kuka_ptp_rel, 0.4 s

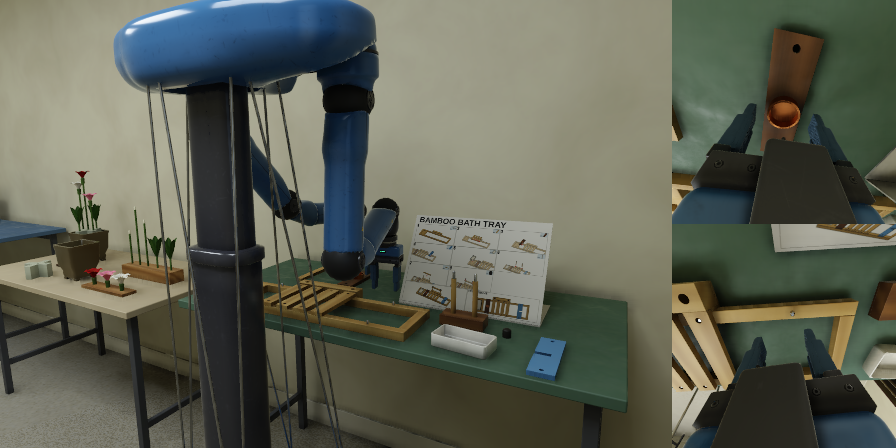R joints -8 -14 123 0 -110 0, 340 -179 892, 0 1 -100, 14 -99 -1, 56. L joints -16 33 53 0 -87 17, 606 69 844, 0 0 -100, 2 -100 0, 76. Torso joints 741. Base. Camera -860 -769 1306, 83 53 -17, 53 -85 -2

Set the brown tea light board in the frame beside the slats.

L: PTP_REL {A1 0.02, A2 1.69, A3 -7.93, A4 -0.01, A5 6.25, A6 0.01}
